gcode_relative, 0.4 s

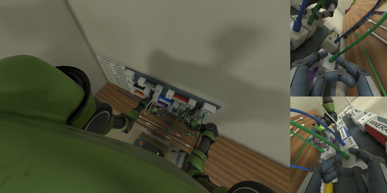R 475 -102 993, 37 91 -17, 52 -5 85, 0, tips 0 1 143, 12 33 147, -12 -20 99. L 476 15 882, 33 -92 -20, -61 -5 -79, 0, tips 0 2 143, 12 -35 147, -12 21 98. Base. Camera 92 31 1795, 43 24 -87, 49 -87 0

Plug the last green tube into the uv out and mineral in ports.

T1 G91 G1 X-33.8 Y-19.0 Z-3.4 A-1.2 B1.2 C-2.6 S0.0
T2 G91 G1 X-38.0 Y20.6 Z-1.1 A1.4 B0.8 C2.6 S0.0
